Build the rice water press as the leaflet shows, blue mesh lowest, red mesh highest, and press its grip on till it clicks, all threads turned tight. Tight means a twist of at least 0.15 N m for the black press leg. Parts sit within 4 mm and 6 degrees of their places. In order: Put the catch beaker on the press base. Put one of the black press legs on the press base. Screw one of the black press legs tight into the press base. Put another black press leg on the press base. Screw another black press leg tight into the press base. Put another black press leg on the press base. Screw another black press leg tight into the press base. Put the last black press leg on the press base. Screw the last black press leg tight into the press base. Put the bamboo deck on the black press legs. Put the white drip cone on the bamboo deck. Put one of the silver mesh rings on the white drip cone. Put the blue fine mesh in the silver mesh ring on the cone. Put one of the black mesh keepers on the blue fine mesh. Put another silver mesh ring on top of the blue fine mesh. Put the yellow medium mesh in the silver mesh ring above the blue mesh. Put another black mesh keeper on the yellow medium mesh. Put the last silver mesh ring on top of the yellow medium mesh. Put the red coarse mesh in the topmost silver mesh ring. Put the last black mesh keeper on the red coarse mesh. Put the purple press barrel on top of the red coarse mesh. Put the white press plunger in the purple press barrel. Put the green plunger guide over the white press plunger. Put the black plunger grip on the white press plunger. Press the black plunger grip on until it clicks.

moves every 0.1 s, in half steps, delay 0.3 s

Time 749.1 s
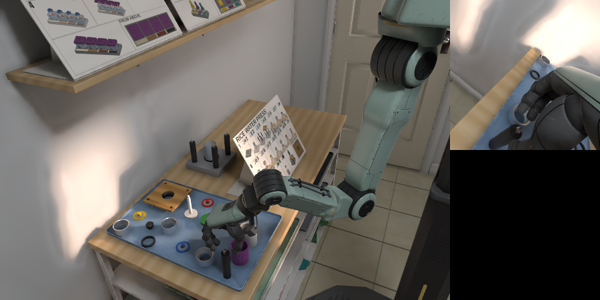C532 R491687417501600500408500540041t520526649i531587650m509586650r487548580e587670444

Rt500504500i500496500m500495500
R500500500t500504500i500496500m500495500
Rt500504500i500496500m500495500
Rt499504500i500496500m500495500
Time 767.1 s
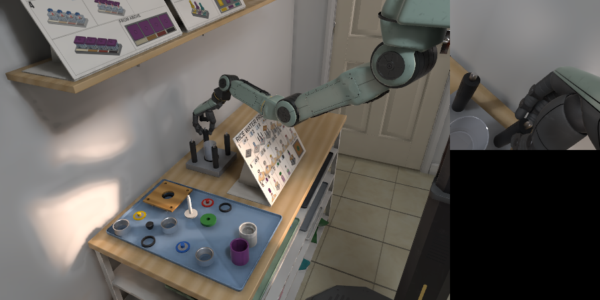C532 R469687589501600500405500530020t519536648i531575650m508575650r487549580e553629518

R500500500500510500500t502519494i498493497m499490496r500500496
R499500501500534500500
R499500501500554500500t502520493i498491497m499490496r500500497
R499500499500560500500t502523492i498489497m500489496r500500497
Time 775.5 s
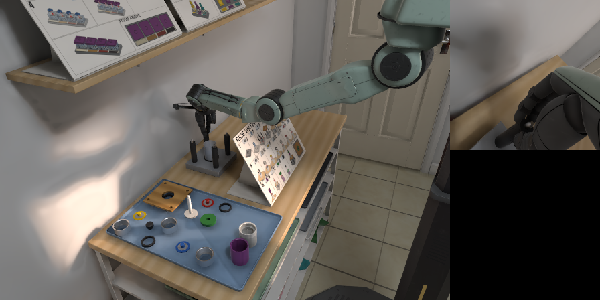C532 R468687589500600500517500599014t516538648i531569649m509575650r487552568e536622506

Rt501503499i500499499m500498499
R504496499t499500500i500501500m500501500
Rt500499500
R504496499i499500500
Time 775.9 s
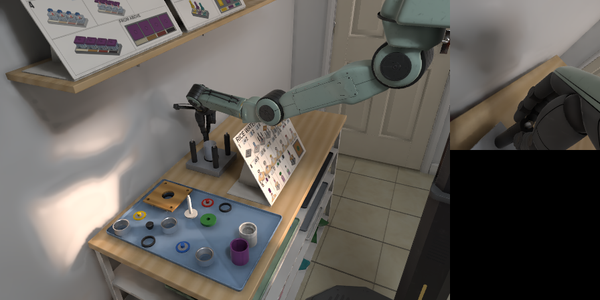C532 R468687589500600500517500598015t516538648i531569649m509575650r487552568e536623506

R504496499t500499500i499500500m500500499
R501492499t500496499i499503499m500503499
R501488499t502492499i499509499m500508499r500498505
R501478499t503492500i499512499r500497508
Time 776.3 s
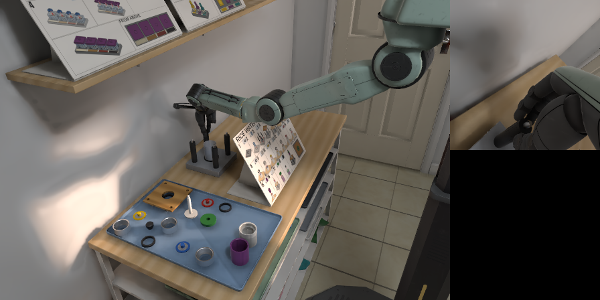C532 R468686589500600500518500598019t516536648i531572650m509577651r487552568e536622506

R501464499t503495501i500510500m499504500r500497508
R500454500t502499501i500503501r500499506
R500458500r500500504
R500468500r500500503
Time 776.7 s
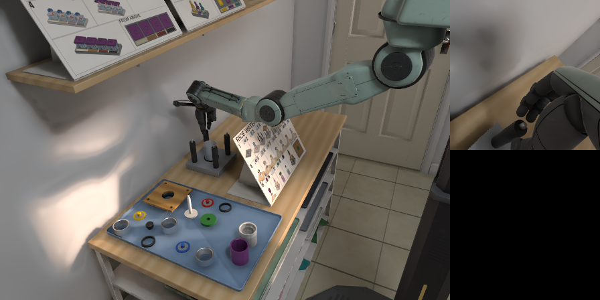C532 R469682589500600500518500598035t518529648i530583649m509584650r487549574e536623506

hold
hold
R500500500
hold
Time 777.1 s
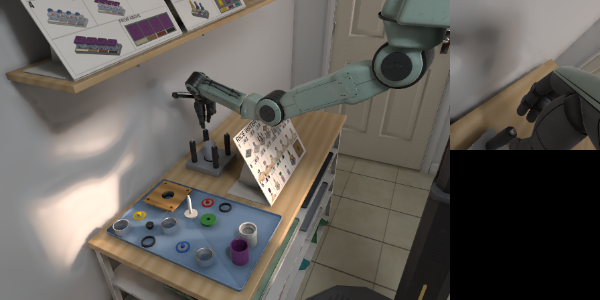C532 R468674589500600500518500598036t519529649i530584650m508584650r487549579e536623506

R494496492500496500500t500497500i501503500m500503500
R483486472500488500500t500494500i501506500m500506500
R470478451501478499500t500491500i500509500m500509500
R459480430501470499500t500489500i500510500m500510500
R454488416500466500500t500490500i500509500m500509500
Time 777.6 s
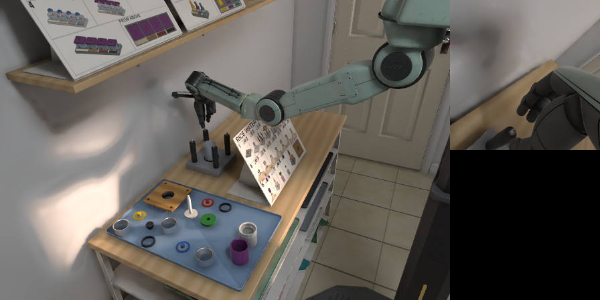C532 R468674588500600500517500599037t519528649i530584650m508584650r487548579e536623506

R451498410500464500500i500506500
R451508410500464500500
R452518412500464500500
R452524412499464501500
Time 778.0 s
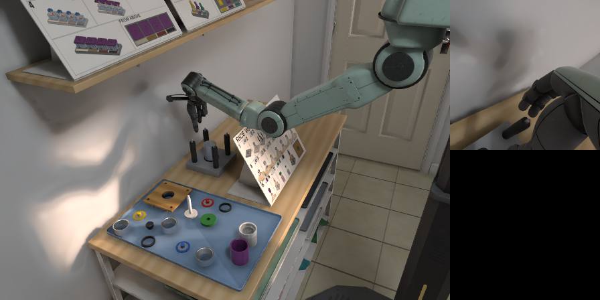C532 R460670574500600501496499600060t519516649i531596650m508596650r487548579e536631498

R454532413499464501500
R452536417500464500500
R454542421499464501500
R455546426497464500500
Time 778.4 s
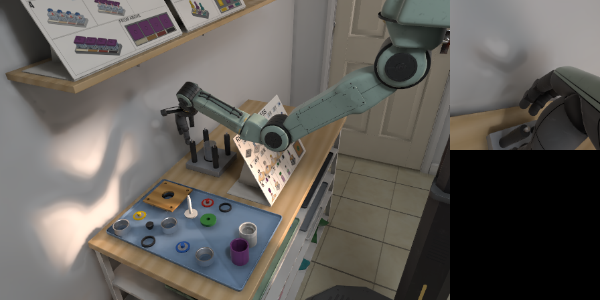C532 R449673554500600501468499595066t519514649i531599650m508599650r487548579e537638488

R457548430497466500500
R457546436499466501500
R457548441499464501500
R458548445499464501500
